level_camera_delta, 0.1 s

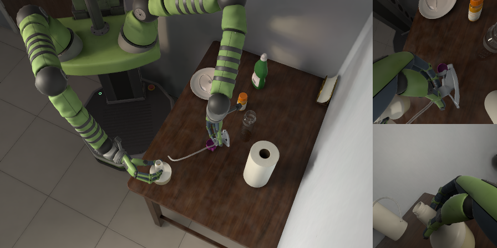R -150 1381 572, 96 27 10, 12 -6 -99, 36, tips 15 14 148, 23 64 144, 6 65 143. L 97 1307 655, 16 86 -48, 38 -50 -77, 26, tips 16 -22 147, 24 -62 143, 5 -65 145. Camera 1487, -2 87 49, 100 3 0

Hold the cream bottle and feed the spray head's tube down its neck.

R500501500500500500485t502526500i497479492m500489496 L474469499481513495485t501472498i497517494m500513495
